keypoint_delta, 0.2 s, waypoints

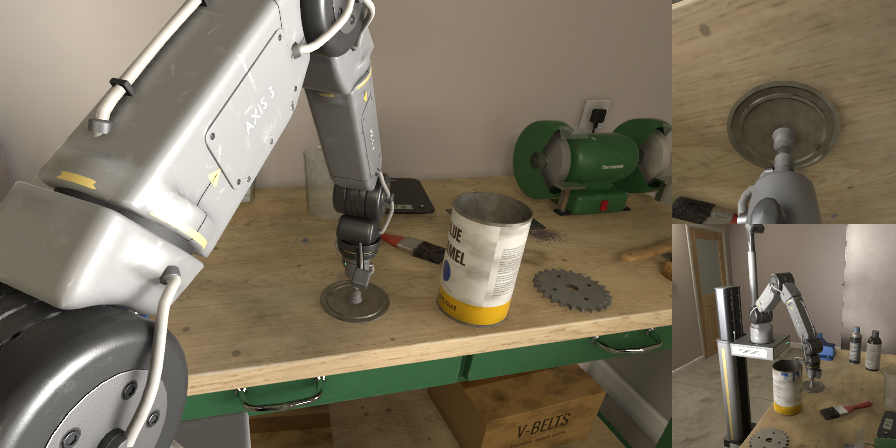R 49 456 619, 0 100 0, -97 0 -23, 40. Base. Camera 1357, 2 45 89, 100 -4 0

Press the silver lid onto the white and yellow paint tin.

R500502500461500491539499509
